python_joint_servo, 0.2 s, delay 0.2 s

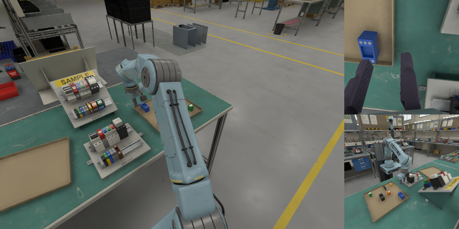R joints 24 48 19 71 -42 75 -39, 667 -168 116, 0 -8 -100, -28 96 -8, 37. Torso joints 518. Base. Camera 5 131 653, 58 -48 -66, -63 -77 0
arm.servo_j([0.418, 0.830, 0.330, 1.237, -0.730, 1.314, -0.679])
arm.gripper.move(0.037)
torso.move(0.518)
base.move(0.000, 0.000, 0.000)

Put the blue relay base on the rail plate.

arm.servo_j([0.429, 1.000, 0.287, 0.928, -0.682, 1.464, -0.627])
